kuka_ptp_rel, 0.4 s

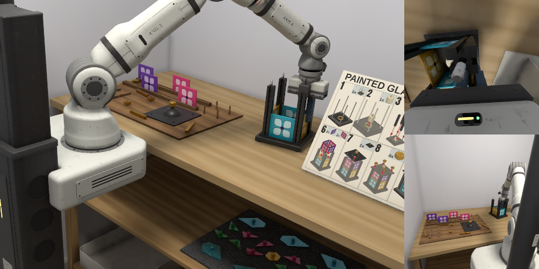R joints 28 45 79 0 56 -41, 623 -301 92, 0 0 -100, 22 -98 0, 16. Torso joints 508. Base. Camera -669 -1005 626, 70 60 -39, 67 -74 6

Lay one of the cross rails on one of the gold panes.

PTP_REL {A1 -0.03, A2 -4.92, A3 -3.72, A4 -0.01, A5 8.63, A6 0.06}
